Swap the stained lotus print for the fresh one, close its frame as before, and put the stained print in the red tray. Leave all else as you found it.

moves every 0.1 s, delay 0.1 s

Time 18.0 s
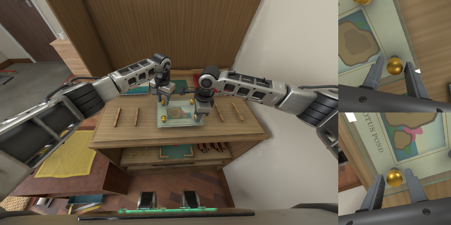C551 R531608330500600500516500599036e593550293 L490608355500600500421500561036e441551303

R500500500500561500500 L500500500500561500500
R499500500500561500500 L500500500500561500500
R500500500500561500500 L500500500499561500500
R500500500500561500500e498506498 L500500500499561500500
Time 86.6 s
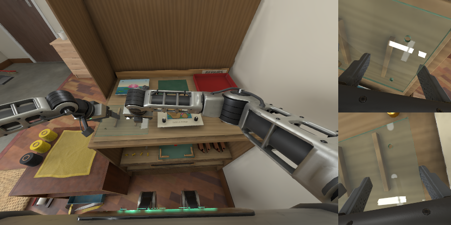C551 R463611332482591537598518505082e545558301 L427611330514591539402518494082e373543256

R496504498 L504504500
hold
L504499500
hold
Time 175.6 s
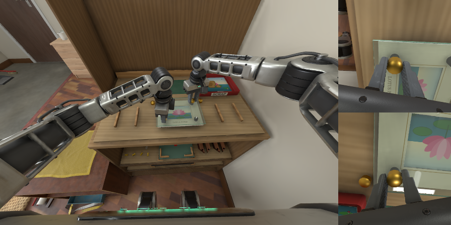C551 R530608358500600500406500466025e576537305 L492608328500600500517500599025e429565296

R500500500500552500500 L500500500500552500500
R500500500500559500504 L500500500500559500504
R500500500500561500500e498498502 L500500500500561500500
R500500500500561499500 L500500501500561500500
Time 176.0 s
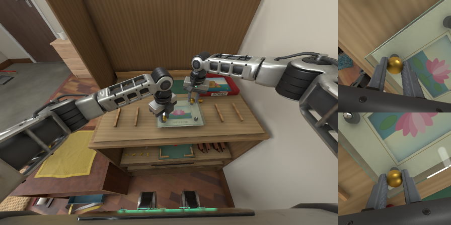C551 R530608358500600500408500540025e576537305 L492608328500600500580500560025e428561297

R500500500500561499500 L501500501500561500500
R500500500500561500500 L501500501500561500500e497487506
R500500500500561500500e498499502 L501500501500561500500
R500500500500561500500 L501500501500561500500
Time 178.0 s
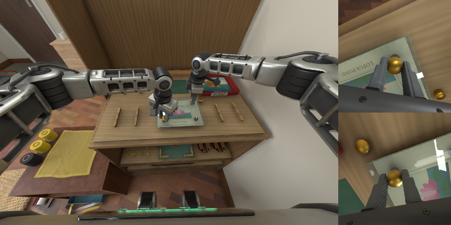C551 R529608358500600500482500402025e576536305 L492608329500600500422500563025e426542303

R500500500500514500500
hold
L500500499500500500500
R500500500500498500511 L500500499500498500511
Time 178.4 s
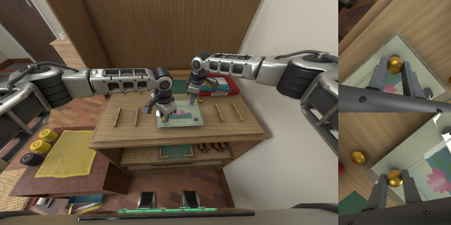C551 R530608357500600500461500408025e576536305 L492608328500600500438500579025e426541304

R500500500500490500500 L500500499500490500500
R500500500500479500500 L500500500500479500500
R500500500500462500500 L500500500500462500500
R500500500500448500500 L500500500500448500500
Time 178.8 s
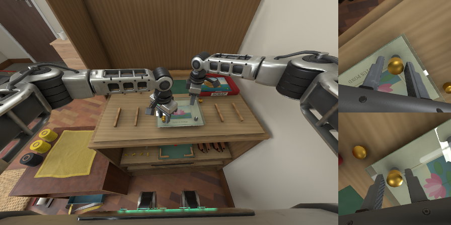C551 R529608358500600500482500402036e576536305 L493608328500600500423500564036e426542304

R500500500500441500500e499498500 L500500500500441500500e498503499
R500500500500439500500 L499500501500439500500
R500500500500439500500 L500499501500439500500
R500500500500439500500e500499500 L500500500500439500500
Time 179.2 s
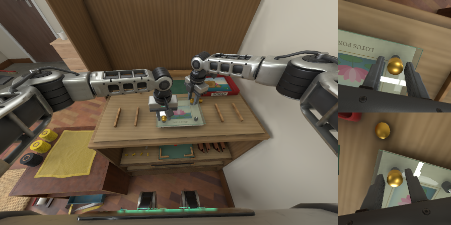C551 R529608358500600500563500423036e576536305 L492608328500600500402500483036e425544303

R501500500500439500500 L500500500500439501500
R500500500500439500500 L500500500500439501500
R500501500500439500500 L500500500500439500500e501506499
R500500500500439500500e499498501 L500500500500439500500
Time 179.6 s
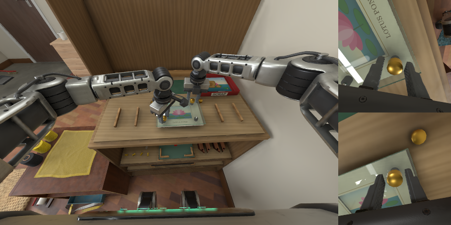C551 R529608358500600500600500501036e576536305 L492608328500600500452500412036e426547302

R500500500500439500500 L500500500500439500500
R500500500500439500500 L500500500500439500500
R500500500500440500500e500499500 L500501500500440500500
R500500500500440500500 L500500500500440500500
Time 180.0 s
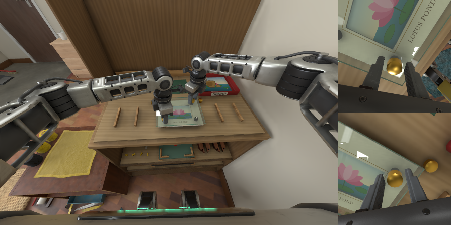C551 R529608357500600500561500579036e576536305 L492608328500600500539500408036e426550301

R500500500500439500500 L500500499500439500500e501508497
R500500500500439500500 L500500499500439500500
R500500500500439500500 L500500500500439500500
R500500500500439500500e500499500 L500500500500439500500
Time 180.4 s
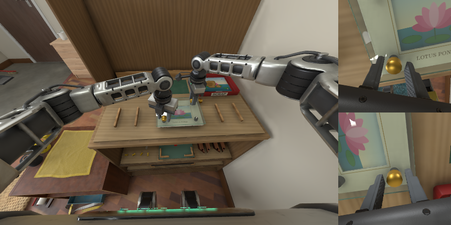C551 R529608358500600500477500597036e576536305 L492608328500600500596500472036e426555300

R500500500500439500500 L500500501500439500500e503509497
R500500500500439500500 L500500500500439500500
R500500500500439500500 L500500500500439500500
R500500500500439500500e500499500 L500501500500440500500
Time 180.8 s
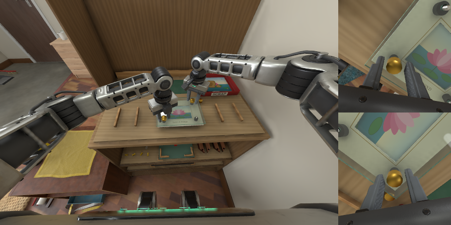C551 R529608358500600500410500543036e576536305 L492608328500600500581500558036e427559298

R500500500500439500500 L500500500500440500500
R500500500500443501500 L500500500500443500500e504510495
R500500500500464501500 L500500500500464500500
R500500500500487500500 L500500500500486500500
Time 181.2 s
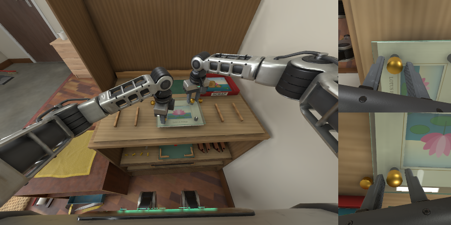C551 R530608358500600500408500462036e576536305 L492608328500600500512500599036e429564296

hold
hold
R501500500500510500482 L501500500500510500482
R500500500500521500500 L501500500500522500500
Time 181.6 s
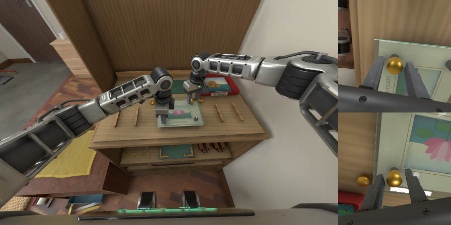C551 R529608358500600500409500459036e576536305 L492608328500600500508500600036e429565295

R500500500500538500500e499498501 L500500500500539500500
R500500500500552500500 L500500500500553500500
R500500500500559500500 L500500500500559500500
R500500500500561500500e499499500 L500500501500560500500e495486506
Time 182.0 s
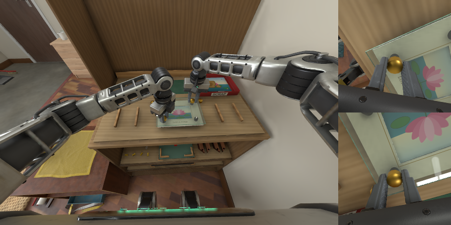C551 R530608358500600500402500519025e576536305 L493608328500600500565500576025e428562297

R500500500500561499504 L500500501500561500504
R500500500500561499500 L500500501500561500500
R500500500500561500500e499500501 L501500501500561500500
R500500500500561500500 L501500501500561500500
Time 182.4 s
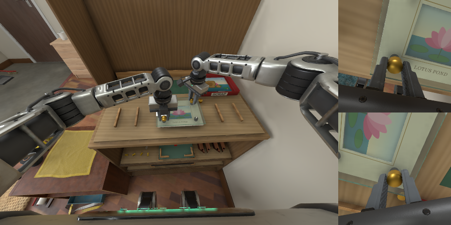C551 R530608358500600500453500588025e576536305 L492608328500600500600500497025e426557299

R500500500500561500500 L501500501500561499500
R500500500500561500500e500499500 L502500501500561499500
R500500500500561500500 L502500501500561499500e498488504
R500500500500561500500 L502500501500561499500
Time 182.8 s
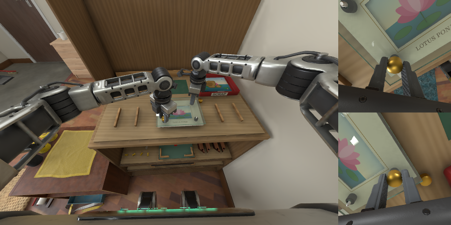C551 R530608358500600500540500592025e576536305 L492608328500600500560500420025e426553301

R500500500500561500500 L502500501500561499500
R500500500500561500500e500499500 L503500500500561499500
R500500500500561500500 L503500500500561499500
R500500500500561500500 L503500499500561499500
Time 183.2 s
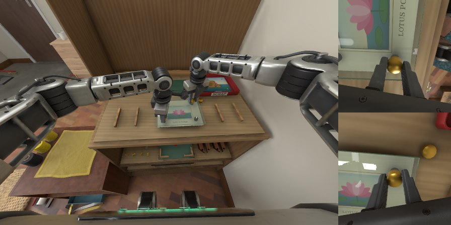C551 R530608358500600500597500526025e576536305 L492608328500600500476500403025e425549302

R500500500500561500500e500499500 L503500499500561499500
R500500500500561500500 L502500499500561499500
R500500500500561500500 L502500499499562500500e502490503
R500500500500561500500 L502500498500562500500
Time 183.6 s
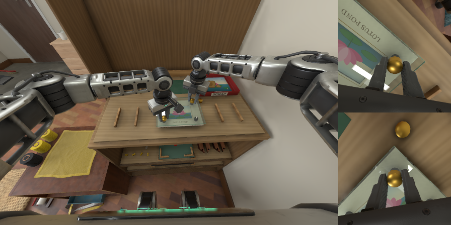C551 R530608358500600500581500441025e576536305 L492608329500600500409500458025e425546302

R500500500500561500500e499499501 L502500498500561500500
R500500500500561500500 L501500498499561500500
R500500500500561499500 L501500498499561500500
R500500500500557499500e499499500 L501500499499557500500
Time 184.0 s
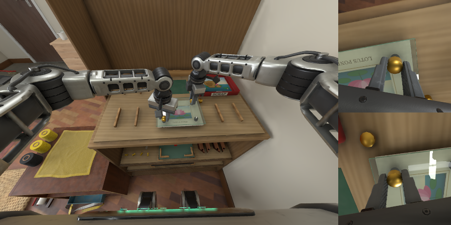C551 R529608357500600500504500400025e576536305 L492608329500600500411500545025e425543303

R500500500500536500500 L500500499500536500500
R500500500500514500500 L500500499500514500500
hold
hold
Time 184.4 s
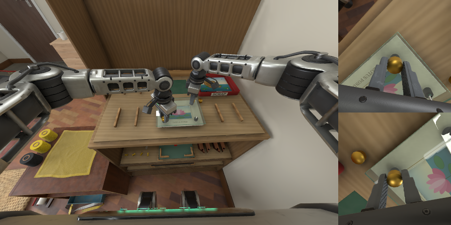C551 R529608357500600500461500408025e576536305 L492608328500600500438500579025e426542304

R500500500500490500511 L500500499499490500511
R500500500500478500500 L500500499499478500500
R500500500500462500500 L500500500500462500500
R500500500500448500500e500499500 L500500500501448500500e500502500
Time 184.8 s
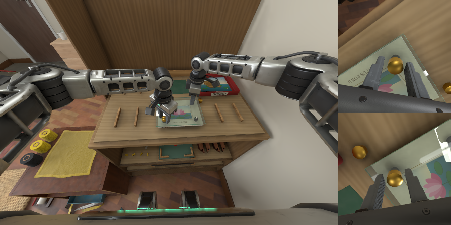C551 R529608358500600500482500402036e576536305 L492608328500600499423500564036e426542304

R500500500500441500500 L500500500500441500500
R500500500500439500500 L500500501500439500500
R500500500500439500500e499499501 L500500501500439500500
R501500500500439500500 L500500500500439500500
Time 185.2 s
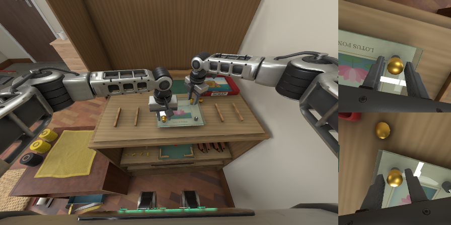C551 R529608358500600500563500423036e576536305 L492608328500600500402500483036e425544303

R500500500500439500500 L500500499500439500500
R500501500499439500500e499499500 L500500500500439500500e501505499
R500500500499439500500 L500500500500439501500
R500500500500439500500 L500500500500439500500
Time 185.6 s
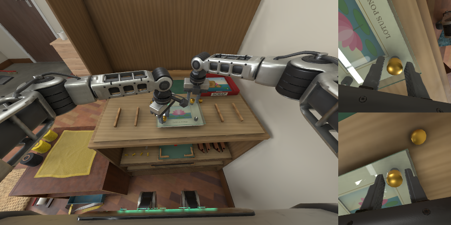C551 R530608358500600500600500501036e576536305 L492608328500600500452500412036e425547302

R500500500500439500500 L500500500500439500500
R500500500500439500500e500498500 L499500500500439500500e500507498
R500500500500439500500 L500501500500439500500
R500500500500439500500 L500500500500439500500
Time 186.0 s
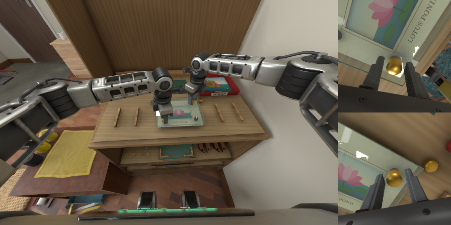C551 R530608358500600500562500579036e576536305 L492608328500600500539500408036e425550301

R500500500500439500500e500499500 L501500500500439500500
R500500500500439500500 L500500500500439500500
R500500500500439500500 L500500500500440500500e501508497
R500500500500440500500 L500500500500440500500
